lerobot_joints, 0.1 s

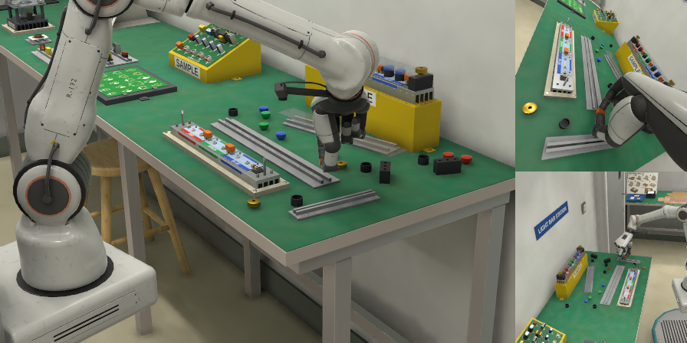R joints 41 13 103 20 80 -127, 529 -213 58, 2 3 -100, 70 71 4, 0, tips 24 51 154, 26 81 156, 9 63 90, -15 60 80, -31 59 72. Torso joints 334. Base. Camera -604 -1176 688, 64 66 -39, 71 -71 -3
{"j1.pos": 40.7, "j2.pos": 13.4, "j3.pos": 102.7, "j4.pos": 20.0, "j5.pos": 80.2, "j6.pos": -127.3, "grip.pos": 0, "thumb_x.pos": 24.4, "thumb_y.pos": 50.6, "thumb_z.pos": 153.7, "index_x.pos": 26.0, "index_y.pos": 80.5, "index_z.pos": 156.4, "middle_x.pos": 9.2, "middle_y.pos": 63.2, "middle_z.pos": 89.9, "ring_x.pos": -14.5, "ring_y.pos": 59.8, "ring_z.pos": 80.1, "little_x.pos": -31.1, "little_y.pos": 59.4, "little_z.pos": 72.5, "t1.pos": 334.2, "forward.pos": 0.0, "left.pos": 0.0, "turn_left.pos": 0.0}

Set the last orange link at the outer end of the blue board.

{"j1.pos": 39.2, "j2.pos": 5.7, "j3.pos": 111.0, "j4.pos": 25.1, "j5.pos": 71.4, "j6.pos": -117.6, "grip.pos": 0, "thumb_x.pos": 25.1, "thumb_y.pos": 55.7, "thumb_z.pos": 151.9, "index_x.pos": 26.8, "index_y.pos": 76.3, "index_z.pos": 154.0, "middle_x.pos": 9.2, "middle_y.pos": 64.2, "middle_z.pos": 88.9, "ring_x.pos": -14.5, "ring_y.pos": 61.8, "ring_z.pos": 79.1, "little_x.pos": -30.5, "little_y.pos": 59.4, "little_z.pos": 72.1, "t1.pos": 334.2, "forward.pos": 0.1, "left.pos": 0.0, "turn_left.pos": 0.0}
